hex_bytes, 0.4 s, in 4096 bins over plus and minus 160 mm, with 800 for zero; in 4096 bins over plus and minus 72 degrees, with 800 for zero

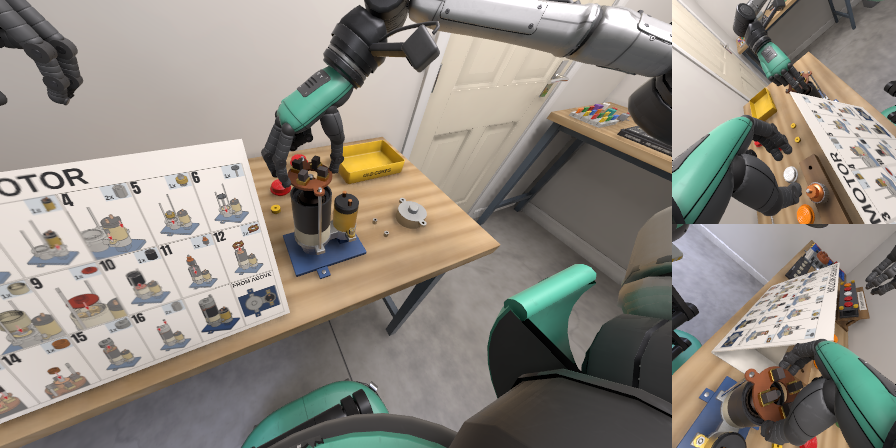R -30 212 300, 1 100 0, -92 1 -39, 67, tips 15 6 124, 24 88 125, 6 87 125, -10 42 56, -22 41 51. L -315 96 256, -1 100 0, -92 0 -40, 36, tips 15 -21 124, 24 -73 125, 6 -72 125, -10 -40 66, -22 -39 59. Base. Camera 422, 4 74 67, 100 -5 0

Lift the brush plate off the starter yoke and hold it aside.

7FF7147008008008007488008008008008008008008008008008008008008008008E54AE8048008008009DC800800800800800800800800800800800800800800800800800800
